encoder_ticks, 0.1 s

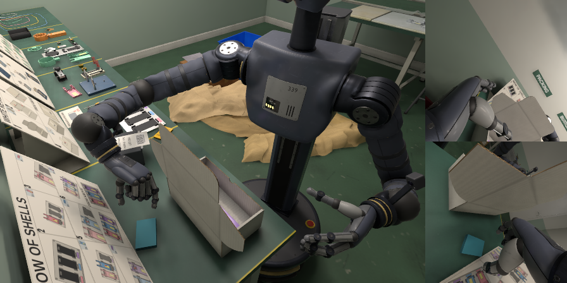R joints 70 40 -56 80 108 -82 -93, 591 -155 114, 36 22 -91, -49 87 2, 48, tips 15 3 124, 15 90 125, 6 43 75, -10 40 66, -21 39 60. L joints -17 28 25 138 83 -40 61, 428 220 204, 34 -94 9, -94 -34 4, 96, tips 15 12 123, 21 -106 124, 4 -106 125, -13 -107 122, -28 -104 102. Torso joints 591. Base. Camera 784 247 670, -59 -46 -66, -61 79 -2
2845,2504,1410,2954,3274,1116,994,48,15,3,124,15,90,125,6,43,75,-10,40,66,-21,39,60,1850,2365,2327,3621,2989,1591,2743,96,15,12,123,21,-106,124,4,-106,125,-13,-107,122,-28,-104,102,591,0,0,2048

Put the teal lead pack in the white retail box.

2807,2506,1432,2934,3307,1075,823,49,15,3,124,15,90,125,6,43,75,-10,40,66,-21,39,59,1850,2365,2327,3620,2990,1591,2742,96,15,12,123,21,-106,124,4,-106,125,-13,-107,122,-28,-104,102,591,0,0,2048
